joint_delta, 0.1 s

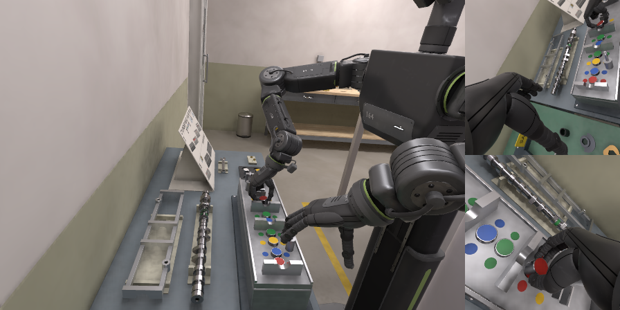R joints 79 32 -120 115 39 -69 110, 409 -88 983, -24 4 -97, 96 -13 -24, 23, tips 13 21 104, 20 55 105, 5 56 105, -8 35 50, -18 34 46. L joints 104 83 -116 114 102 -43 -25, 453 314 1151, 0 0 -100, -67 74 0, 81, tips 13 10 103, 18 -89 104, 3 -90 105, -11 -90 102, -24 -88 86. Torso joints 929. Base. Camera 679 625 1454, -19 -90 -40, -98 18 8

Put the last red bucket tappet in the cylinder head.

R493498498491490504501485t500505499i499498500m500498499r500500500l500500500 B500500500
